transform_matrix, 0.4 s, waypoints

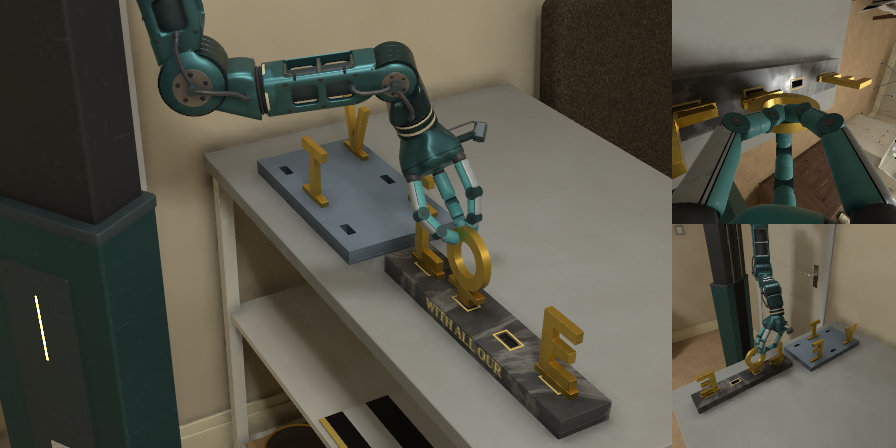R 251 -391 135, -26 -60 -76, -80 -30 52, 4, tips 0 -5 152, 5 3 153, -17 10 151. Base. Camera -932 -859 895, 75 42 -51, 49 -87 -1
matrix: 0.538 -0.801 -0.263 0.251 -0.741 -0.301 -0.600 -0.391 0.401 0.518 -0.755 0.135; gripper: 0.004; thumb: 0.000 -0.005 0.152; index: 0.005 0.003 0.153; middle: -0.017 0.010 0.151
base: 0.000 0.000 0.000

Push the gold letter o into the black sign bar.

matrix: 0.539 -0.800 -0.262 0.251 -0.740 -0.302 -0.601 -0.392 0.402 0.518 -0.755 0.118; gripper: 0.043; thumb: 0.000 0.028 0.127; index: -0.034 -0.020 0.111; middle: 0.020 -0.011 0.120
